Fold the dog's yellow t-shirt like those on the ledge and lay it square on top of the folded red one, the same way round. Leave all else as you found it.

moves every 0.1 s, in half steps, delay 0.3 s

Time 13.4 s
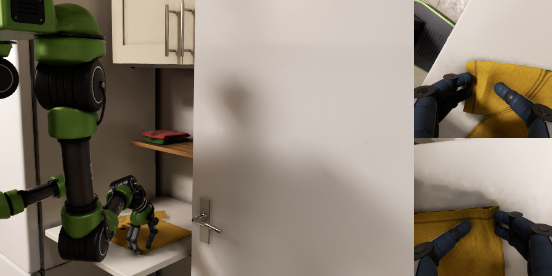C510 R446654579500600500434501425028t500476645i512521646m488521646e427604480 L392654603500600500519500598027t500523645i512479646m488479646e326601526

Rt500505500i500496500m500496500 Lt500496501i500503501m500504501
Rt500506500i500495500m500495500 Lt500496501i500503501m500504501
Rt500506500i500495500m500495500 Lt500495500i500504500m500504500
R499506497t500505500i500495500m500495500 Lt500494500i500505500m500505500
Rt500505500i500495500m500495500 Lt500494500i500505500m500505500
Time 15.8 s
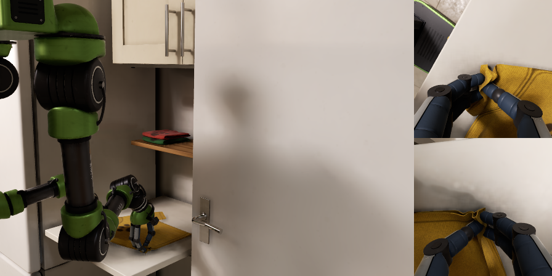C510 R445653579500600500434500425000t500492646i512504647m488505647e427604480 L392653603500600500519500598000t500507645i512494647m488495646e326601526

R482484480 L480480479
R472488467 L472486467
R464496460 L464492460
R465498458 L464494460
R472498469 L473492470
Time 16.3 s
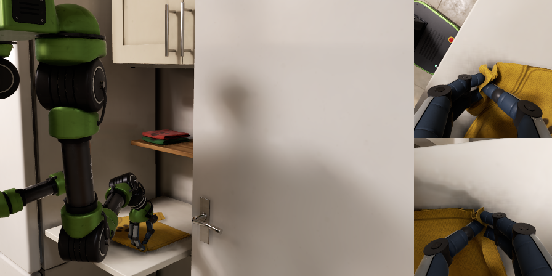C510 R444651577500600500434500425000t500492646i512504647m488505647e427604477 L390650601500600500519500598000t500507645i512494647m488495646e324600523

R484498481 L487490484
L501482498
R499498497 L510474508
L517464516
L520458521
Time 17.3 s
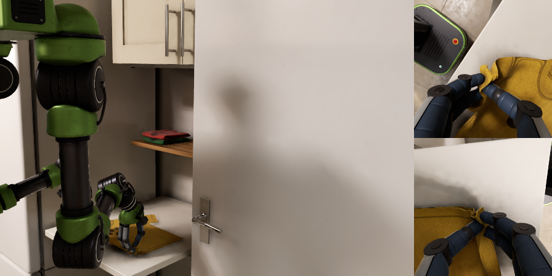C510 R438650571500600500434500425000t500492646i512504647m488505647e426604472 L388640599500600500519500598000t500507645i512494647m488495646e324600524

R505492504 L524470525
R510490508 L524472525
R513488512 L524474527
R516488515 L526474528
R515486517 L527476528
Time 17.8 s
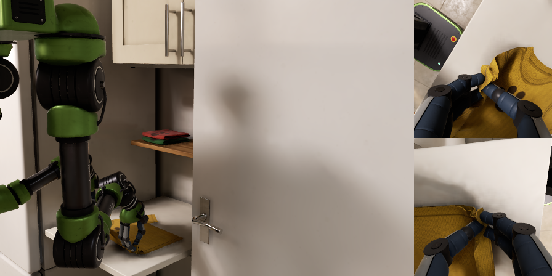C510 R438649572500600500434500425000t500492646i512504647m488505647e426604473 L394633605500600500519500598000t500507645i512494647m488495646e332603531

R517486518 L527478528
R517486518 L527480528
R517486518 L527482528
R517486518 L527482530
R517486516 L527484530
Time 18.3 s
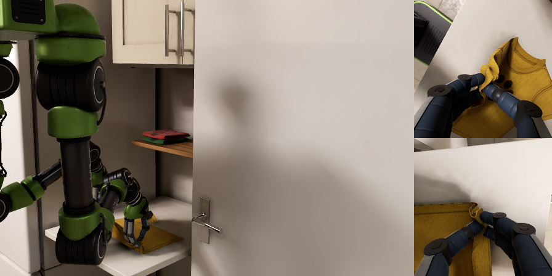C510 R442646575500600500434499425000t500492646i512504647m488505647e427604478 L399628611500600499519501598000t500507645i512494647m488495646e340604539

R517486518 L527484530
R517486518 L529486529
R519488518 L529486529
R519486518 L529488529
R520486521 L528488531
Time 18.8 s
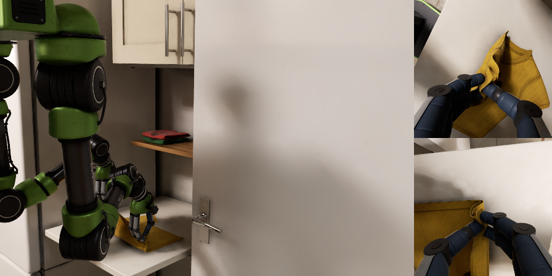C510 R446643580500600500434500425000t500492646i512504647m488505647e427604483 L406625618500600499519501598000t500507645i512494647m488495646e347604546

R520486521 L528488531
R521486522 L528488531
R521484522 L528490531
R521486522 L528492531
R519488518 L524494525
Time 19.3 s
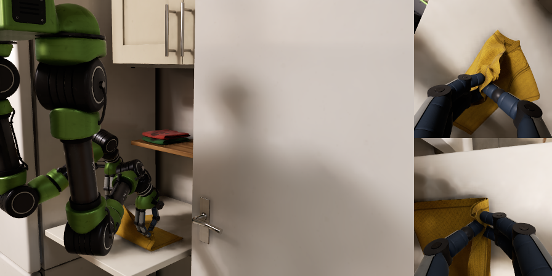C510 R450641585500600500434499425000t500492646i512504647m488505647e428603488 L412622626500600499519501598000t500507645i512494647m488495646e355603554

R514492514 L519496518
R508492507 L511496511
L505498504
hold
hold
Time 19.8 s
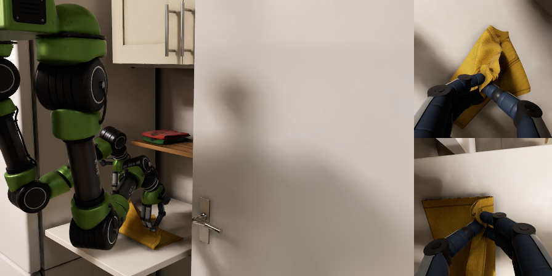C510 R454638589500600500434499425000t500492646i512504647m488505647e430601493 L417621632500600499519501598000t500507645i512494647m488495646e360602559

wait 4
R499494497 L499494497
R499482497e501484503 L499482497e502484501
R499466497e501466503 L499466497e500468500
R500450500e501452503 L499448497e502452501
R499438497e500448504 L499438497e503448503
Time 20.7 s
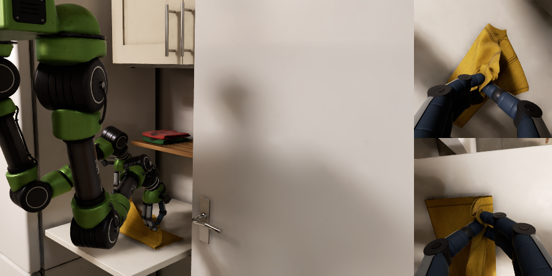C510 R454638589500600500434500425000t500492646i512504647m488505647e430601493 L418621632500600499519501598000t500507645i512494647m488495646e360601559

R499436497e500448504 L499436497e505448504
R499442497e501448503 L501440498e503448503
R501448498e501448503 L501446498e502448501
R501450498e501448503 L501448498e502448501
R501450498e501448503 L499450497e500448500
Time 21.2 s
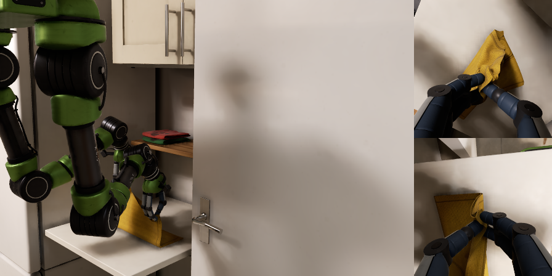C510 R454626589500600500434500425000t500492646i512504647m488505647e430590493 L418610632500600500519500598000t500507645i512494647m488495646e360591559

R499448497e499448502 L499448497e500448500
R499448497e499448502 L499448497e500448500
R499448497e499448502 L498448499e502448501
R499448497e499448502 L498448499e500448500
R499454497e500448500 L499454497e498448499
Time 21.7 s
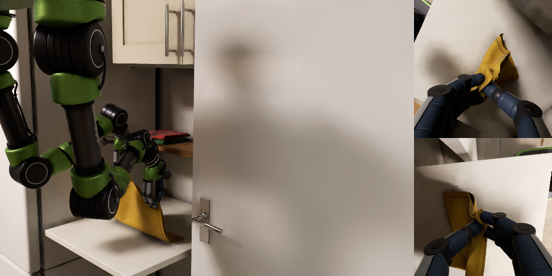C510 R454615589500600500434500425000t500492646i512504647m488505647e430579493 L418598632500600500519500598000t500507645i512494647m488495646e360579559

R499466497e501456498 L499466497e497456497
hold
hold
hold
hold
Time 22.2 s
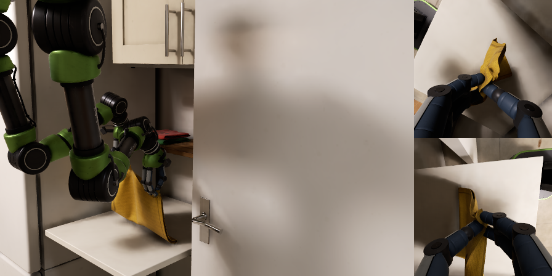C510 R454606589500600500434500425000t500492646i512504647m488505647e430569493 L418589632500600500519500598000t500507645i512494647m488495646e360569559

R501498498
hold
hold
hold
hold
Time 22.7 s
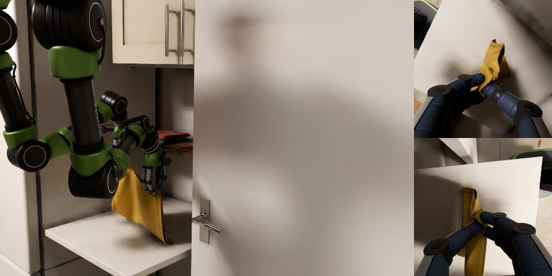C510 R454606589500600500434500425000t500492646i512504647m488505647e430569493 L418589632500600499519501598000t500507645i512494647m488495646e360569559

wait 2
R496494494 L495492491
R492488488 L487486484
R486480481501500498500 L480476475503500499500
R481472477 L472470467
R477466476503500499500 L469464464
R477464476503500499500 L469460464501500498500
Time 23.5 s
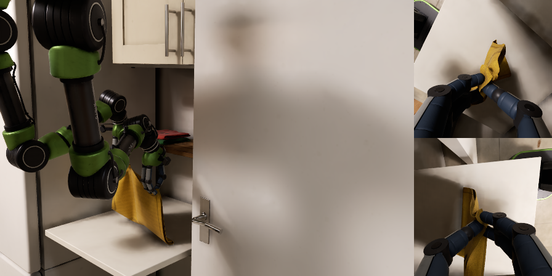C510 R453604588500600500434500425000t500492646i512504647m488505647e429569492 L416587630500600500519500598000t500507645i512494647m488495646e358570558

R480462475 L470458466501500498500
R481460477501500498500 L472456467501500498500
R481458477501500498500 L473454470503500499500
R482456480 L473454470
R482456480503500499500 L475452471
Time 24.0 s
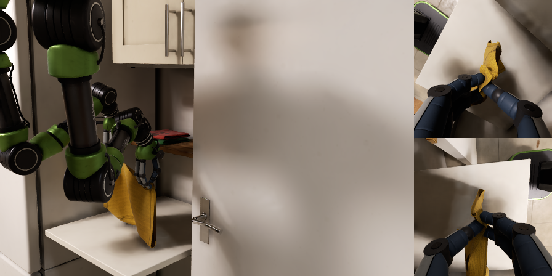C510 R449596583501600501434502425000t500492646i512504647m488505647e428570488 L410579623502600501519498598000t500507645i512494647m488495646e355571554

R484454481 L478450474501500498500
R486452481501500498500 L480448475
R487448484501500498500 L481446477501500498500
R489448485 L482446480
R490448487 L485448483
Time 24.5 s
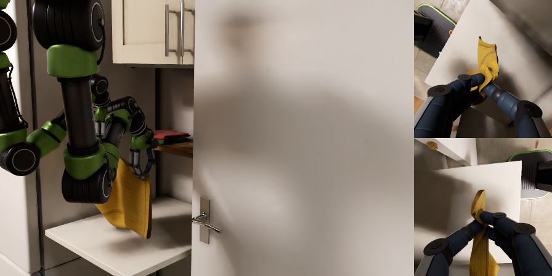C510 R445587579502600503434504425000t500492646i512504647m488505647e427570488 L405569618503600503519497598000t500507645i512494647m488495646e354571553

R491456490501500498500 L489456485502500501500
R492464493 L492466488
L493480491
R498490495
hold
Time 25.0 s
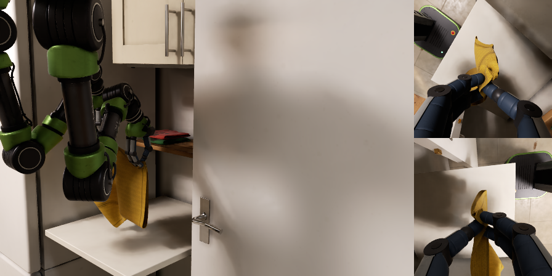C510 R443577577503600503434505425000t500492646i512504647m488505647e427570490 L402559614503600504519496598000t500507645i512494647m488495646e358570556

hold
hold
L501498498
hold
hold
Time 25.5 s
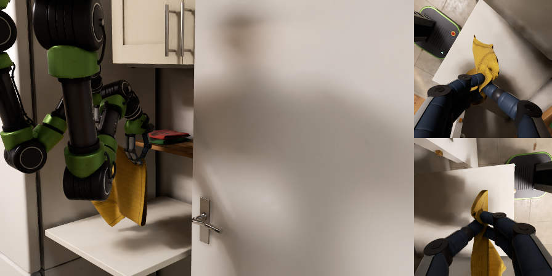C510 R443576577504600503434505425000t500492646i512504647m488505647e427570491 L402557614503600504519496598000t500507645i512494647m488495646e358570557

hold
L499498497501500498500
hold
hold
hold
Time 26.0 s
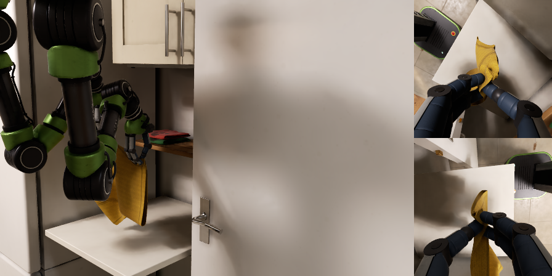C510 R443576577504600503434505425000t500492646i512504647m488505647e427570491 L402557614503600504519496598000t500507645i512494647m488495646e358570557

hold
hold
hold
hold
hold
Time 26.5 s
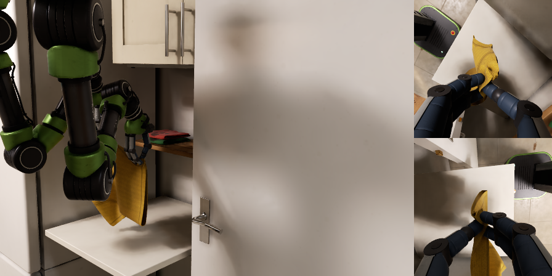C510 R443576577504600503434505425000t500492646i512504647m488505647e427570491 L402557614504600504519495598000t500507645i512494647m488495646e358570557

hold
hold
hold
hold
hold
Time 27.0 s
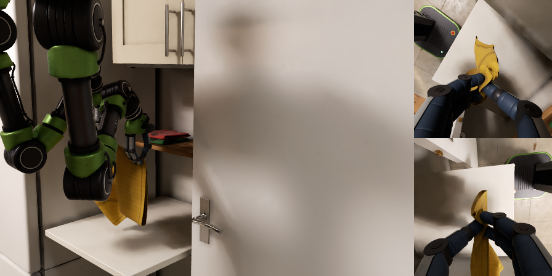C510 R443576577504600503434505425000t500492646i512504647m488505647e427570491 L402557614504600504519496598000t500507645i512494647m488495646e358570557

hold
hold
hold
hold
hold
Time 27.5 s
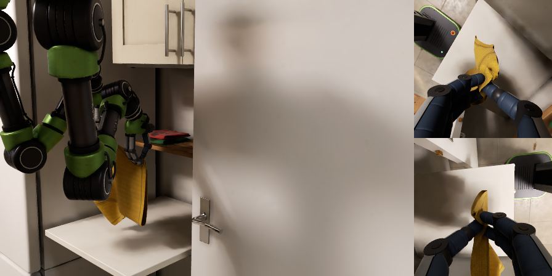C510 R443576577504600503434505425000t500492646i512504647m488505647e427570491 L402557614504600504519496598000t500507645i512494647m488495646e358570557

hold
hold
hold
hold
hold
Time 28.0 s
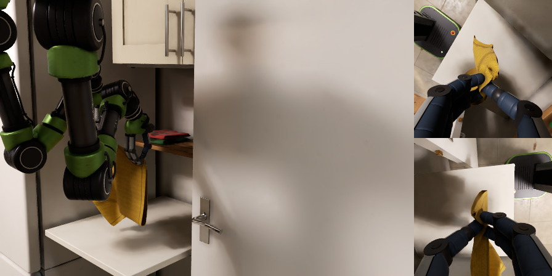C510 R443576577504600503434505425000t500492646i512504647m488505647e427570491 L402557614504600504519495598000t500507645i512494647m488495646e358570557

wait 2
R504506501 L502506501
R509514506503500499500 L507514505
R514526512 L514526514503500499500
R519534518503500497500 L520534519503500497500
R523540524503500497500 L523540524504500495500
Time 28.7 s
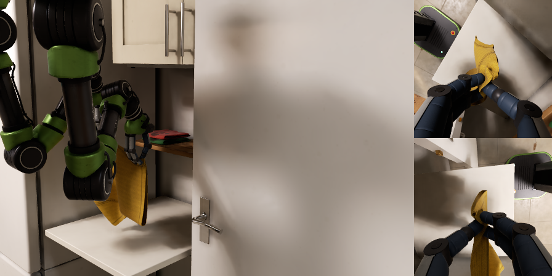C510 R444576577504600503434505425000t500492646i512504647m488505647e427570491 L402558614504600504519496598000t500507645i512494647m488495646e358570557

R526542528506500496500 L524542525505500493500
R527542528507500494500 L526542528507500494500
R527542528507500494500 L527540528507500494500
R527540528507500494500 L527540528509500495500
R527540528509500495500 L527540528507500494500
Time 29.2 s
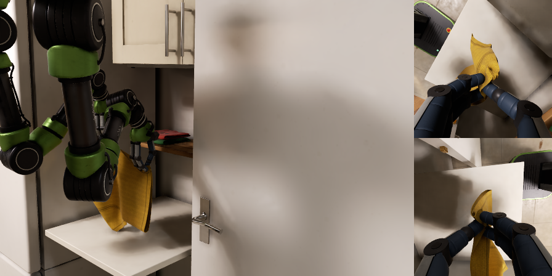C510 R448584583506600506434508426000t500492646i512504647m488505647e428570489 L407566620506600506519493598000t500507645i512494647m488495646e355571554

R527540528509500493500 L527542528507500492500
R528542526509500493500 L527540528507500492500
R528542526507500492500 L527540528509500493500
R527542528507500492500 L527540528509500493500
R527540528507500492500 L526542526509500493500
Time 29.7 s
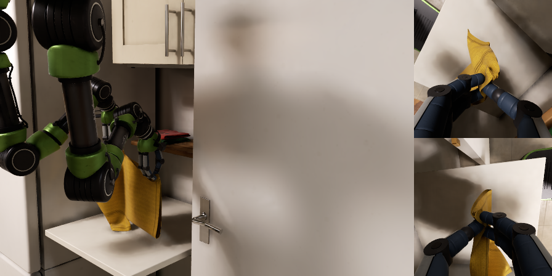C510 R455594590510599511434515426000t500492646i512504647m488505647e428570489 L413575627510599511518487598000t500507645i512494646m488495646e353571553

R526540528509500493500 L526542526507500492500
R526540526509500493500 L526540528507500492500
R524538525509500495500 L524536527507500492500
R520532521507500494500 L520530521507500494500
R516524515 L516522515
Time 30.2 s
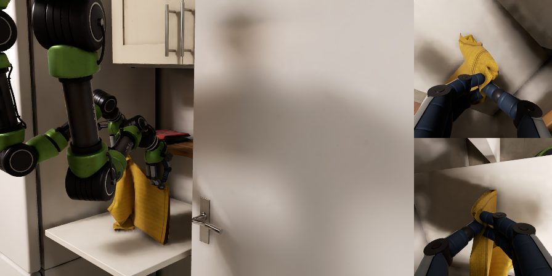C510 R461603597515597517435522427000t500492646i512504647m488505647e429570490 L419585633515597517517481597000t500507645i512494646m488495646e353571552

L508512507503500497500
R504504501 L504504501
hold
hold
hold
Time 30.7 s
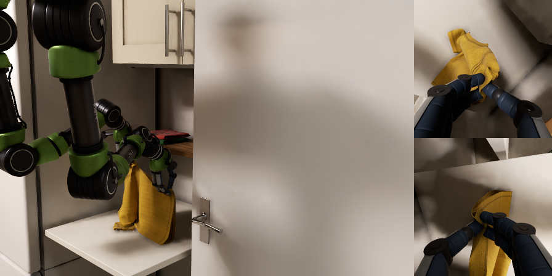C510 R464609601518596520436527428000t500492646i512504647m488505647e430569492 L423590638518596520517477596000t500507645i512494646m488495646e353571552

hold
hold
hold
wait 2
R501496498
Re501510503 L499496497e506510507
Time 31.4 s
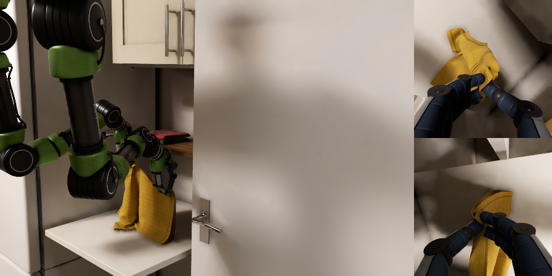C510 R464609601518596520436527428000t500492646i512504647m488505647e430569492 L423590638519596520517477596000t500507645i512494646m488495646e353571552

Re500520504 Le508518507
R499498497e500528504 Le511526511
Re501530507 Le513528512
Re501534507 Le514532514
Re501538509 Le516536515
Re503542510 Le517540518
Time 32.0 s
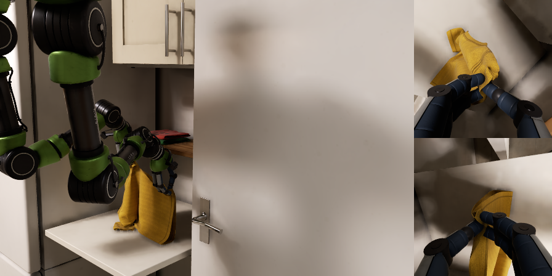C510 R465609601518596520436527428000t500492646i512504647m488505647e430573492 L423590638519596520517477596000t500507645i512494646m488495646e354575553

Re502544512 Le520542519
Re503546514 Le521544522
Re502546516 Le523544522
Re504546517 Le523544522
Re503546519 Le524542525
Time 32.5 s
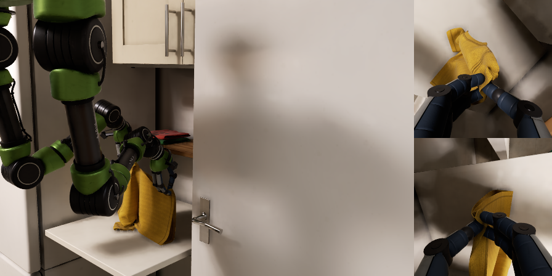C510 R464609601518596520436527428000t500492646i512504647m488505647e430582494 L423590638519596520517476596000t500507645i512494646m488495646e357584556

Re503546519 Le524542525
Re503546520 Le526542526
Re504546521 Le526542526
Re504544523 Le528540526
Re504544523 Le528538526
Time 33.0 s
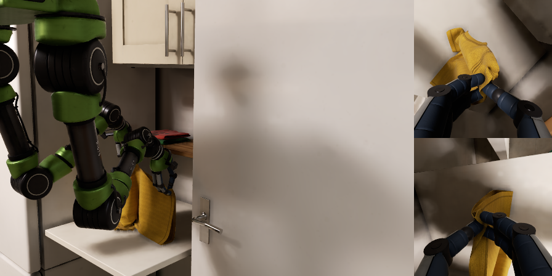C510 R465609601518596520436527428000t500492646i512504647m488505647e431593498 L423590638519596520517476596000t500507645i512494646m488495646e362594561

Re504538521 Le526534526
Re503534519 Le523528522
R499500497e502526516 L499500497e519522518
Re503522514 Le516518515
hold
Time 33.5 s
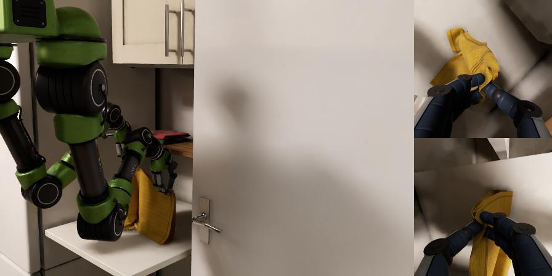C510 R465608601518596520436527428000t500492646i512504647m488505647e431602502 L423590638519596520517476596000t500507645i512494646m488495646e367602566

Re501512507 Le510508508
hold
hold
hold
hold
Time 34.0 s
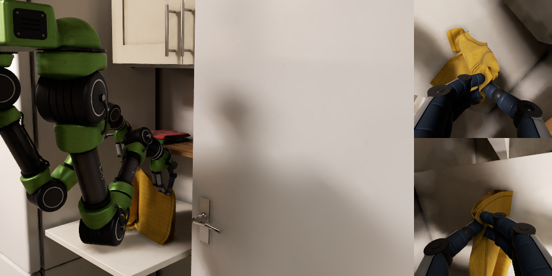C510 R464609601518596520436527428000t500492646i512504647m488505647e432605504 L423590638519596520517477596000t500507645i512494646m488495646e369605568

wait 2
R504508501503500499500 L504506501503500499500
R510514508503500497500 L508514507506500496500
R516526515507500494500 L516524515510500491500
R521532522507500492500 L520532521514500486500
R524540525510500491500 L524538525517500485500
R526540528510500491500 L526542528519500484500
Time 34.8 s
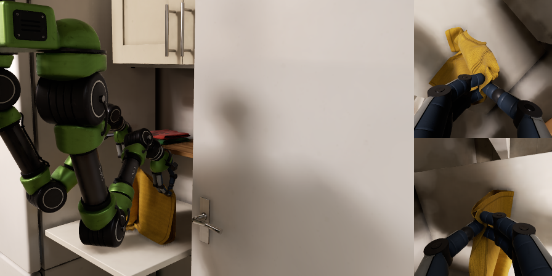C510 R465610602519596521436528428000t500492646i512504647m488505647e432605504 L424592639520595522516475595000t500507645i512494646m488495646e368606567

R526542528510500491500 L527542528519500484500
R527542528510500491500 L529542529520500482500
R527542528510500491500 L529542529518500481500
R527540528511500489500 L528540531518500481500
R527538528510500491500 L528540531517500485500
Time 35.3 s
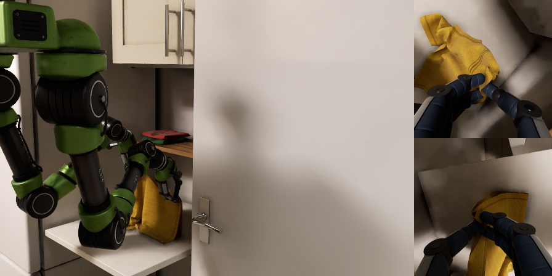C510 R471619608525593527438537431000t500492646i512504647m488505647e432606502 L430600645530589534513461591000t500507645i512494646m488495646e361609560

R528538526510500491500 L528540531516500487500
R527538528509500493500 L528540531513500488500
R527538528507500494500 L530538532511500489500
R529536529507500494500 L530538532511500489500
R529534529507500494500 L532536532511500489500
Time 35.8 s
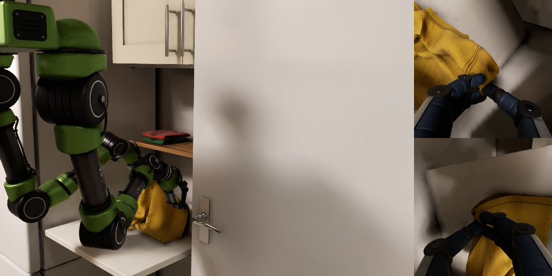C510 R477628615531589534441546434000t500493646i512504647m488505647e433606502 L436609653540580544508449586000t500507645i512494646m488495646e358610557

R529536529507500494500 L530538532513500490500
R527534528507500494500 L530536534513500490500
R527532528507500494500 L530536532510500491500
R524530525506500496500 L528532531510500491500
R521524522506500496500 L524526525507500492500
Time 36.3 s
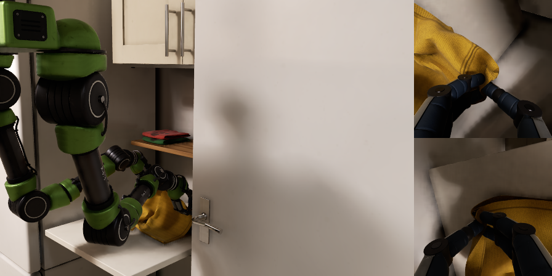C510 R484636622535586538443551436000t500493646i512504647m488505647e435604506 L443618661546573551504442581000t500507645i512494646m488495646e359609558

R516518515 L519520518507500494500
R510510508 L509510510
L503502503
hold
hold
